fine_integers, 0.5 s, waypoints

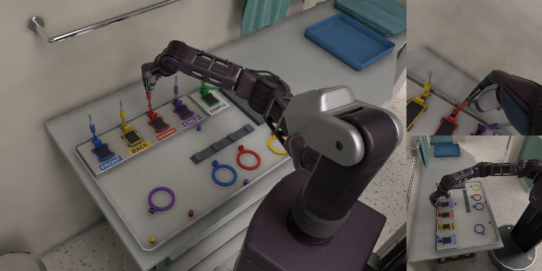R 653 -308 905, 4 13 -99, 95 -31 0, 0, tips 13 32 105, 14 46 106, 6 36 59, -8 34 52, -18 33 48. Base. Camera 49 306 1684, 35 -55 -76, -80 -60 7
65293,-30810,90457,-24750,-17876,-1692,0,1345,3215,10483,1396,4641,10595,552,3644,5886,-791,3431,5217,-1771,3285,4758,0,0,0

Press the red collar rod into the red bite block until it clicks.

65493,-31410,89657,-24736,-17860,-1813,0,1427,3623,10374,1435,4303,10542,549,3643,5921,-798,3395,5238,-1755,3284,4756,1,-7,-2
